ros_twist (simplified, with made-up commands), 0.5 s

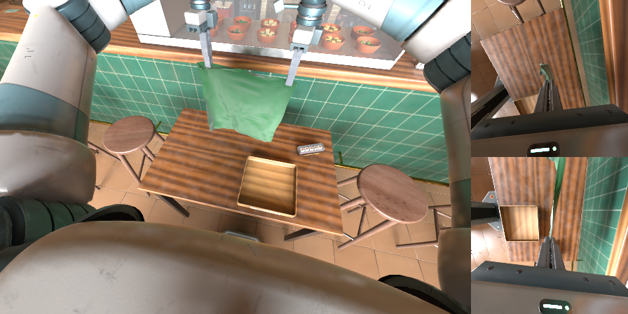R 681 -51 1212, -1 0 -100, 99 -15 -1, 2. L 732 267 1211, -2 -1 -100, 99 -16 -2, 2. Base. Camera 126 17 1542, 52 12 -85, 23 -97 0

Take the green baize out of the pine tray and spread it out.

right_twist: {linear: {x: 0.010, y: 0.009, z: 0.001}, angular: {x: 0.00, y: 0.02, z: -0.02}}
right_gripper: {position: 0.000}
left_twist: {linear: {x: 0.014, y: 0.008, z: 0.001}, angular: {x: 0.00, y: 0.00, z: -0.01}}
left_gripper: {position: 0.005}
cmd_vel: {linear: {x: 0.000, y: 0.000}, angular: {z: 0.000}}
